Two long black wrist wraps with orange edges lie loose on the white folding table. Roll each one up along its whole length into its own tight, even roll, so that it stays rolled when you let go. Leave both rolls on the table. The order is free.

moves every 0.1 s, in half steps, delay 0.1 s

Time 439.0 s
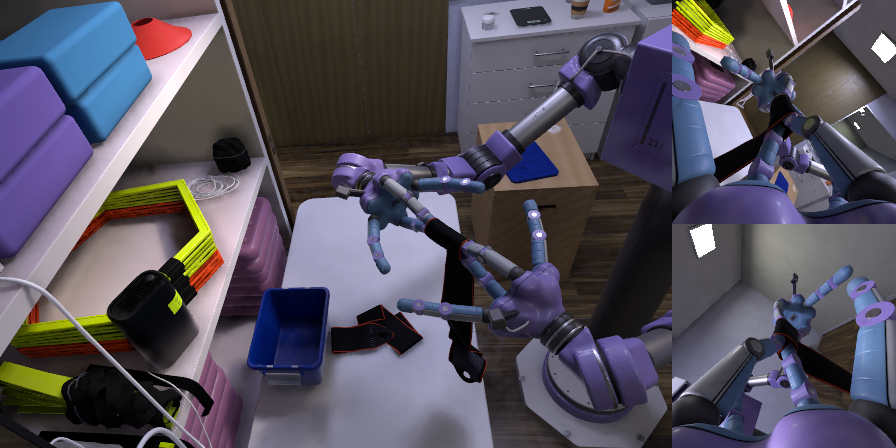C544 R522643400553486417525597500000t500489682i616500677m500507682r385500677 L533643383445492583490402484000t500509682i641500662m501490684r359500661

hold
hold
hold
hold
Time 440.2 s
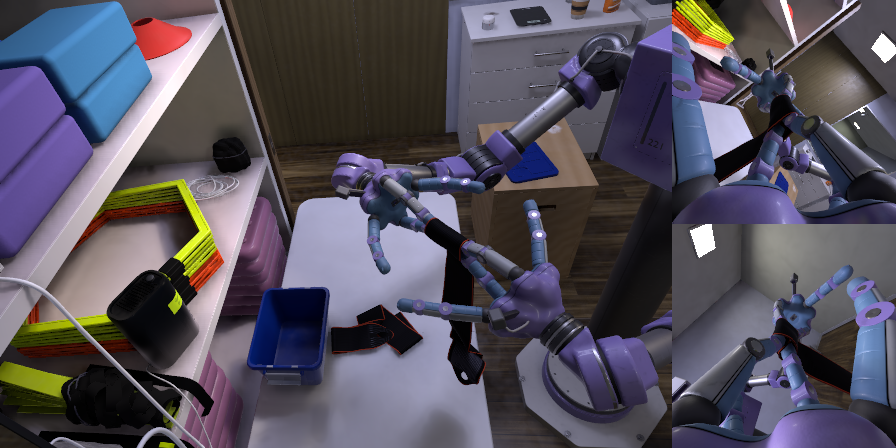C544 R522643400553486417525597500000t500489682i616500677m500507682r385500677 L533643383445492583490402484000t500509682i641500662m501490684r359500661

hold
hold
hold
hold
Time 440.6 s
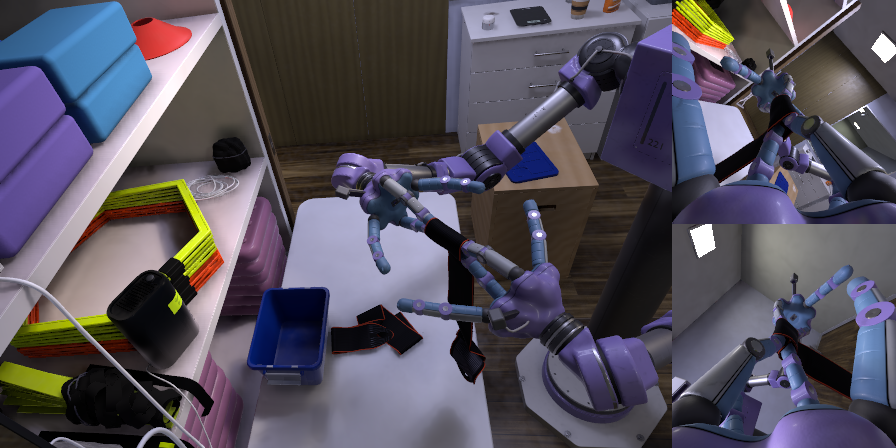C544 R522643400553486417525597500000t500489682i616500677m500507682r385500677 L533643383445492583490402484000t500509682i641500662m501490684r359500661

hold
hold
L504500496
L507502489
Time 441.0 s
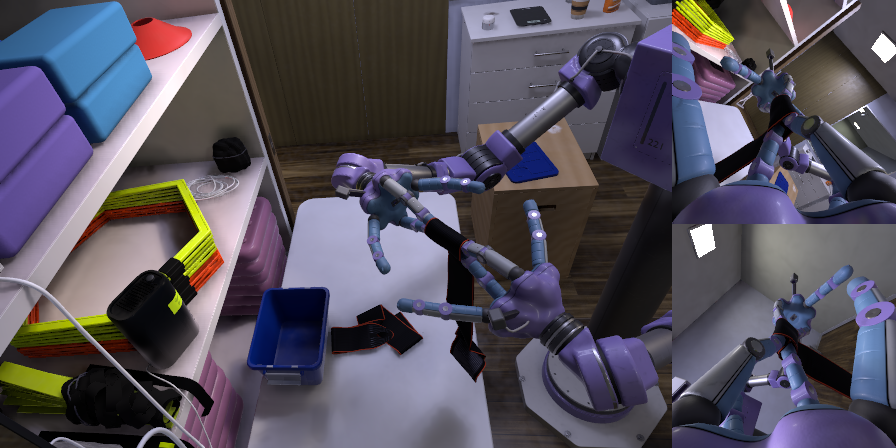C544 R522643400553486417525597500000t500489682i616500677m500507682r385500677 L533643383445492583490402484000t500509682i641500662m501490684r359500661

L511506483
L513510481i500500499
L516510477t500497497i501500499m499505498r498500499
L518510473t500505497i504500497m499498497r496500497
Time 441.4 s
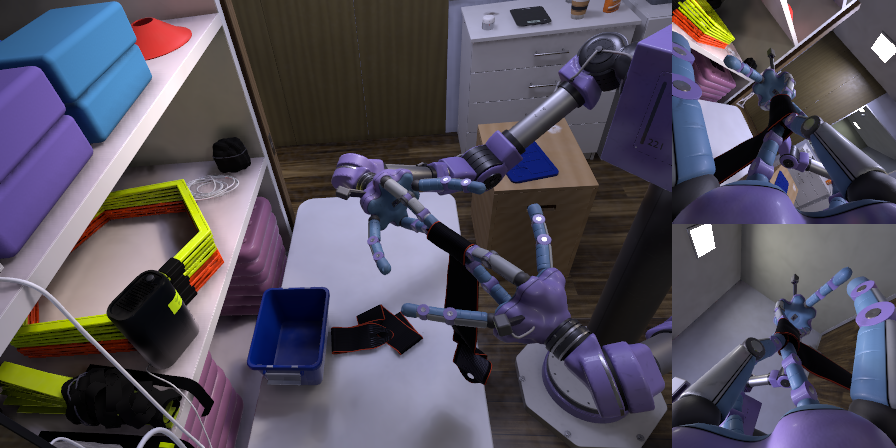C544 R522643399553486417525597500000t500489682i616500677m500507682r385500677 L535644381445492583490402484000t500509682i641500662m501489684r359500661

L516506473496500504500t500509497i505500496m500494494r496500497
L512504479489500513500t500511501m500491496
L509502489472498528500t500508500m500489498r498500498
L506500498453498546500i501500499
